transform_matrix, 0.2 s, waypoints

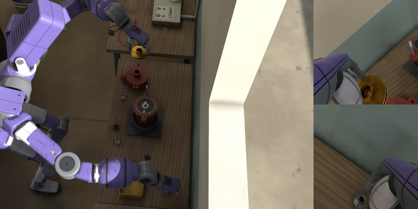R 733 -340 787, 0 0 -100, 100 0 0, 20, tips 15 22 124, 15 70 126, 6 44 74, -10 40 66. L 552 225 997, 1 0 -100, -98 17 -1, 47, tips 16 -5 125, 14 -88 125, 6 -46 62, -10 -43 56. Base. Camera 660 -949 2404, -1 54 -84, 100 7 4
right matrix: 0.004 1.000 -0.001 0.733 1.000 -0.004 0.003 -0.340 0.003 -0.001 -1.000 0.787; gripper: 0.020; thumb: 0.015 0.022 0.124; index: 0.015 0.070 0.126; middle: 0.006 0.044 0.074; ring: -0.010 0.040 0.066
left matrix: -0.173 -0.985 0.005 0.552 -0.985 0.173 -0.003 0.225 0.002 -0.006 -1.000 0.997; gripper: 0.047; thumb: 0.016 -0.005 0.125; index: 0.014 -0.088 0.125; middle: 0.006 -0.046 0.062; ring: -0.010 -0.043 0.056
base: 0.000 0.000 0.000

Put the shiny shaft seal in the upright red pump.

right matrix: 0.004 1.000 -0.001 0.731 1.000 -0.004 0.003 -0.340 0.003 -0.001 -1.000 0.777; gripper: 0.009; thumb: 0.015 0.029 0.124; index: 0.015 0.064 0.125; middle: 0.006 0.043 0.073; ring: -0.010 0.040 0.065
left matrix: -0.173 -0.985 0.006 0.551 -0.985 0.173 -0.003 0.225 0.002 -0.006 -1.000 0.998; gripper: 0.032; thumb: 0.017 -0.036 0.121; index: 0.017 -0.058 0.122; ring: -0.010 -0.042 0.056
base: 0.000 0.000 -0.001
